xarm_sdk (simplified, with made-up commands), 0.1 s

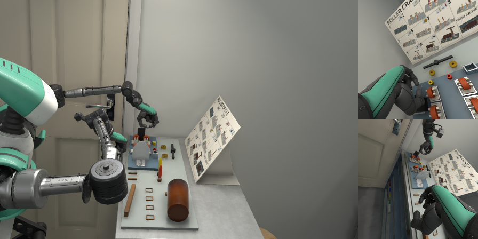R 405 121 983, 0 0 -100, 71 71 0, 11, tips 18 28 106, 17 66 108, 6 43 74, -9 40 66, -21 39 59. L 612 454 964, 2 0 -100, -100 -9 -2, 2, tips 18 -34 106, 19 -58 108, 6 -45 64, -10 -42 57, -22 -41 52. Base. Camera 260 -1162 1648, 28 89 -35, 96 -26 10
right.set_servo_cartesian([405.2, 121.3, 983.4, -179.9, 0.3, 135.0])
right.set_gripper_position(101)
right.move_thumb(17.8, 28.2, 106.0)
right.move_index(17.3, 65.8, 108.0)
right.move_middle(6.3, 43.4, 74.2)
right.move_ring(-9.5, 40.0, 66.3)
right.move_little(-21.2, 38.9, 59.2)
left.set_servo_cartesian([611.6, 454.4, 963.9, -179.0, 0.1, -84.9])
left.set_gripper_position(20)
left.move_thumb(18.0, -34.0, 106.0)
left.move_index(18.7, -57.9, 107.8)
left.move_middle(6.5, -44.5, 64.3)
left.move_ring(-9.9, -42.0, 57.3)
left.move_little(-21.9, -41.0, 52.3)
base.move(0.0, 0.0, 0.0)

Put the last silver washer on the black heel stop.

right.set_servo_cartesian([405.2, 121.2, 983.5, -179.9, 0.3, 135.0])
right.move_thumb(17.7, 28.1, 106.0)
right.move_index(17.3, 64.9, 107.8)
right.move_middle(6.3, 43.7, 73.7)
right.move_ring(-9.5, 39.9, 66.3)
right.move_little(-21.0, 38.9, 59.3)
left.set_servo_cartesian([603.6, 482.6, 963.4, -179.0, 0.6, -74.9])
left.set_gripper_position(0)
left.move_thumb(18.1, -36.8, 104.6)
left.move_index(19.3, -53.9, 105.9)
left.move_middle(6.4, -44.6, 65.0)
left.move_ring(-10.0, -41.3, 57.8)
left.move_little(-21.1, -40.2, 53.0)
